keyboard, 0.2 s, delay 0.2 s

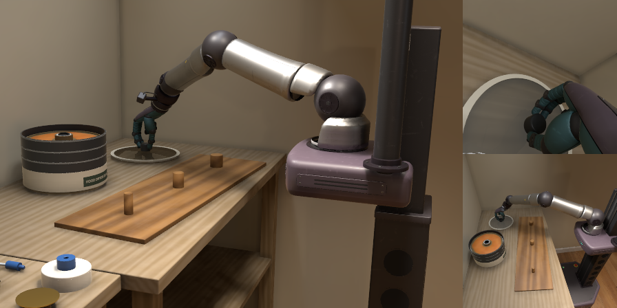R -268 445 1934, 1 100 0, -75 1 66, 24, tips 15 25 124, 24 64 125, 6 64 126, -10 40 60, -21 39 55. Base. Camera 1344, 1 24 97, 100 -2 0

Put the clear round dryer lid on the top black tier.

> a2 r23 s2 x15 thumb 1 2 -1 index 0 -1 0 middle 0 -1 -1 little 0 1 -1
